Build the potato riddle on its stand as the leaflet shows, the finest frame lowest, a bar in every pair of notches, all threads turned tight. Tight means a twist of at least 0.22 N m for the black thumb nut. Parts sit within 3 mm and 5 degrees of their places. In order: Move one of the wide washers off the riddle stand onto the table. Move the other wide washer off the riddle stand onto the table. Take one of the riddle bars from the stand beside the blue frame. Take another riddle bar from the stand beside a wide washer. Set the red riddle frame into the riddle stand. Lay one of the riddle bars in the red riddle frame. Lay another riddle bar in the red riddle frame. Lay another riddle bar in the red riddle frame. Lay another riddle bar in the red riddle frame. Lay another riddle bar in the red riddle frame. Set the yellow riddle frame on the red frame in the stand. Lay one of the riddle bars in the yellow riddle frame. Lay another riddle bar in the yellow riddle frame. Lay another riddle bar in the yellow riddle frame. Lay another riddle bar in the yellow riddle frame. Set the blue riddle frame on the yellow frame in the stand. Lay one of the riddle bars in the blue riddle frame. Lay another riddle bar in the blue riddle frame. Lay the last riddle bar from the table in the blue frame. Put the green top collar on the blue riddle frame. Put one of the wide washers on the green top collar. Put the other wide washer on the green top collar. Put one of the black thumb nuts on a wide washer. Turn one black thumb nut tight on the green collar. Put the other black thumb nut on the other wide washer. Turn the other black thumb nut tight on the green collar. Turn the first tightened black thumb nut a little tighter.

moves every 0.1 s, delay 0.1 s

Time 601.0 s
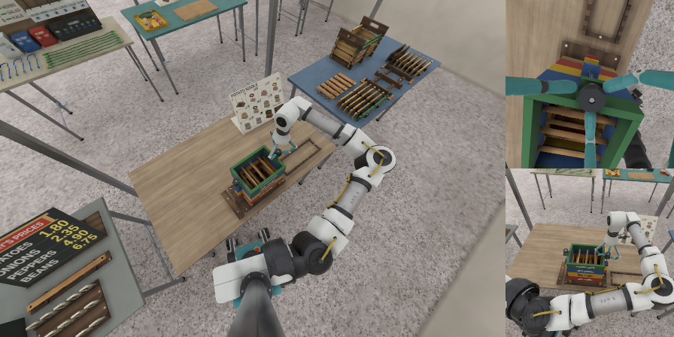C564 R531699366500600500559500419038t500475667i522513667m478514667e605633318

R499499499501427500500
R499499498501427500500
R499499499500426500500e501504500
R499498499500426500500m499499501
R499498499500427500500
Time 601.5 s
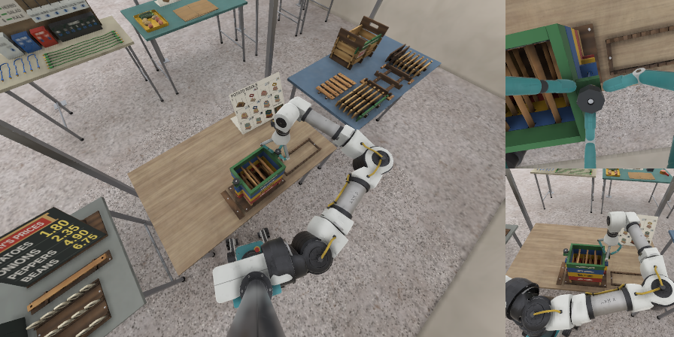C564 R531699366500600500598500518039t500474668i522513668m478514667e605634318

R499498498500427500500
R500499498500427500500e501505500
R500499499500427500500
R499499499500427500500
R499499499500426500500e501504500
